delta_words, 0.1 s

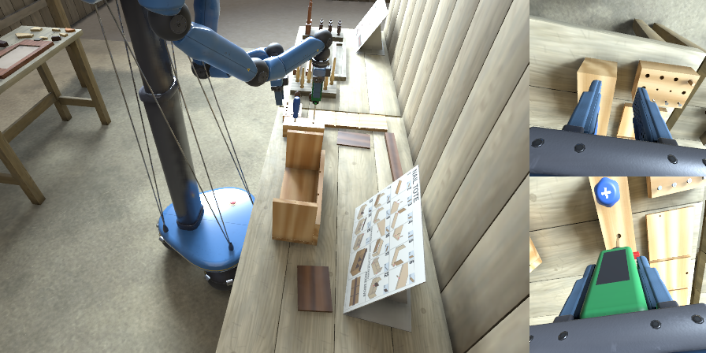R 220 758 1308, 0 100 0, 15 0 99, 46. L 65 833 1368, 12 99 -1, 17 -1 99, 40. Base. Camera 993, 0 69 72, 100 1 0

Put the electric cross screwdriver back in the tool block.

R up 1 close 10 L right 0 B500500500
